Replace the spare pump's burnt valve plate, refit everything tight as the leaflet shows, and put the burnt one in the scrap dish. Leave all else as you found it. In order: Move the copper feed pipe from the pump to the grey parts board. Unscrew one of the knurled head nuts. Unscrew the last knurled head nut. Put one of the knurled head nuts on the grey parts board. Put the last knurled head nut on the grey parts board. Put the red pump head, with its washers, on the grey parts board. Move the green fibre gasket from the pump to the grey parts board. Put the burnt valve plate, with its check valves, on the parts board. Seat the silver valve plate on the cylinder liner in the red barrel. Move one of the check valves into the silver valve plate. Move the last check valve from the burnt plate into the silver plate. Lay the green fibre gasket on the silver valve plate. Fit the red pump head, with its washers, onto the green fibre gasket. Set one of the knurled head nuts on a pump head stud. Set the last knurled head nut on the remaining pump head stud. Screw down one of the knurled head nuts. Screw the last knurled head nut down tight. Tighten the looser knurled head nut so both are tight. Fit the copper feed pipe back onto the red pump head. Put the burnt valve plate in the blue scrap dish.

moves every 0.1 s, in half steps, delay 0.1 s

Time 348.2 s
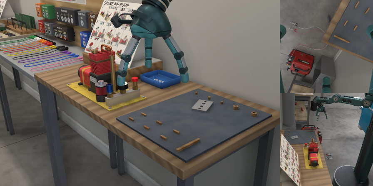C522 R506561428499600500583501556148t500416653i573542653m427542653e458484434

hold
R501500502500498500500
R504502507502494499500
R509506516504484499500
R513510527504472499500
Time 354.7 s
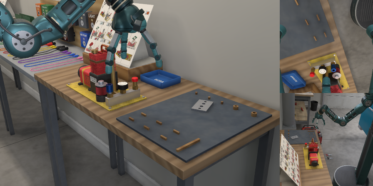C522 R492566468500600500403500523148t500416653i573542653m427542653e424541447

R482498543500490500500 B500500476
R482500543500490500500 B500500476
R482500543501490502500 B500500476
R481500546501490502500 B500500475
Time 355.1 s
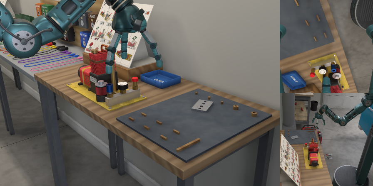C522 R492565468500600500403500523148t500416653i573542653m427542653e424541447

R481500546502490499500 B500500475
R480500544502492499500 B500500476
R481500546500490500500 B500500476
R481500546500490500500 B500500475
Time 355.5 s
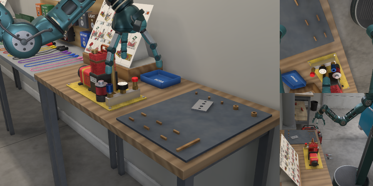C522 R492565468500600500403500523148t500416653i573542653m427542653e424541446

R481500546500490500500 B500500476
R483500545500490500500 B500500477
R483500545500490500500 B500500477
R480500544500492500500 B500500477
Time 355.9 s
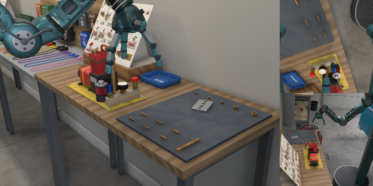C522 R492566468500600500403500523148t500416653i573542653m427542653e425541445

R482498543500492500500 B500500478
R482498543500490500500 B500500479
R483500541501490502500 B500500480
R483500539503492501500 B500500481
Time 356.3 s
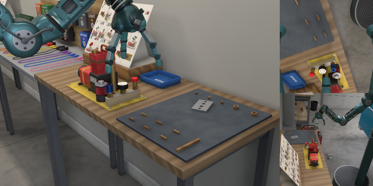C522 R492565469500600500403500522148t500416653i573542653m427542653e425540445

R485500538502492499500 B500500482
R484502535500492500500 B500500483
R486500534500492500500 B500500484
R487500531500494500500 B500500485
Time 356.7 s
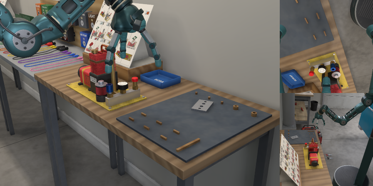C522 R492565470500600500402500522148t500416653i573542653m427542653e425540445

R486500529500494500500 B500500486
R488500529500494500500 B500500487
R489500526500494500500 B500500489
R491500524500494500500 B500500490
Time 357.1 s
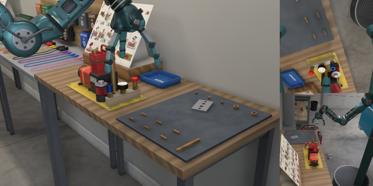C522 R491565471500600500402500521148t500416653i573542653m427542653e424540445

R490500522 B500500491
R491500518500496500500 B500500493
R492500515 B500500495
R494500514500496500500 B500500496
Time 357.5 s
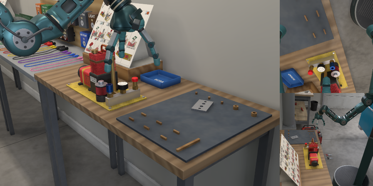C522 R491566472500600500402500520148t500416653i573542653m427542653e424540445

R495498512 B500500497
R496498508
R497500505
R499500504500498500500
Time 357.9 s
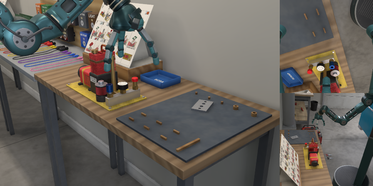C522 R490565473500600500402500520148t500416653i573542653m427542653e424540446

R499500504
R499500503
hold
hold
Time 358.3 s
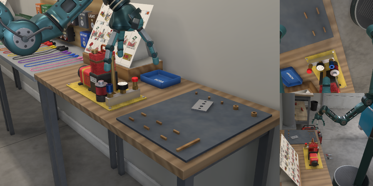C522 R490565474500600500402500519148t500416653i573542653m427542653e424540446

B501500500
B507500500
B517500500
B528500501
B539500501
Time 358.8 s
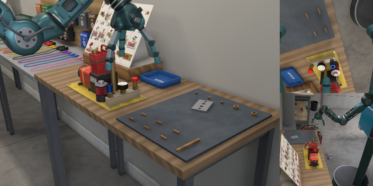C522 R494565474501600500402501519148t500416653i573542653m427542653e431540446

B548500501
B555500501
B560500501
B563500501
